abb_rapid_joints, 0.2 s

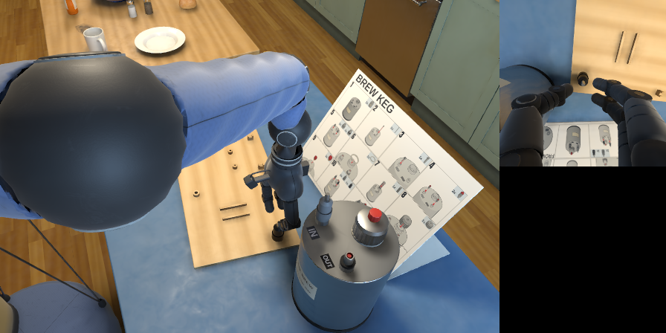R joints 106 24 -125 93 -60 13 61, 826 -139 104, 0 1 -100, -11 99 1, 33, tips 0 -29 176, 15 27 178, -15 27 178. Torso joints 785. Base. Camera 651 -658 845, 13 67 -73, 98 -19 0
MoveAbsJ [105.5,24.4,-125.5,92.6,-60.3,12.8,60.7], vmax, fine, tool0;
g_MoveTo 33.1;
Set_thumb [0.0,-28.6,176.5];
Set_index [15.2,26.7,177.6];
Set_middle [-15.2,27.3,178.2];
Set_torso [785.1];
Set_base [0.0,0.0,0.0];

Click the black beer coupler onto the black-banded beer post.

MoveAbsJ [105.0,24.4,-125.5,92.3,-60.1,12.5,60.5], vmax, fine, tool0;
g_MoveTo 33.4;
Set_thumb [0.0,-28.2,176.6];
Set_index [15.2,27.6,177.6];
